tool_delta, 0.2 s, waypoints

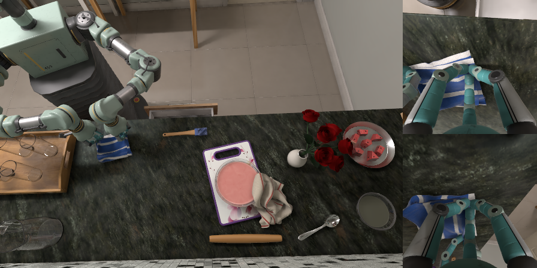R -525 969 353, 5 100 0, 23 -2 97, 0, tips 0 -8 147, 3 6 148, -9 5 144. L -404 970 374, -5 100 -1, 82 5 57, 0, tips 0 5 147, 7 -6 147, -8 -6 147. Base. Camera 1899, -4 93 36, 100 4 0

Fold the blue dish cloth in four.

R501501502500500500517t500485500i516505499m489506502 L500500501500500500516t500517499i512495499m489495499 B500500500
